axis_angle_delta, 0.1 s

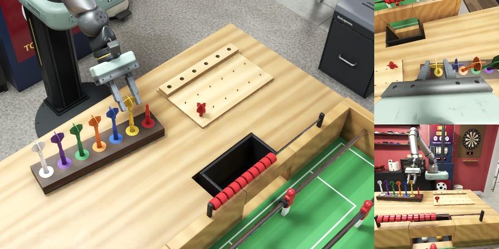R 616 -187 145, 69 -10 -72, -15 -99 0, 33. Base. Camera 1377 -716 1130, -47 45 -76, 68 73 1

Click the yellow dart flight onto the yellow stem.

position: 0.2 -0.1 -0.2; rotation: 0.74 -0.58 -0.34 0.1; gripper: 2.3
base: 0.0 0.0 0.0
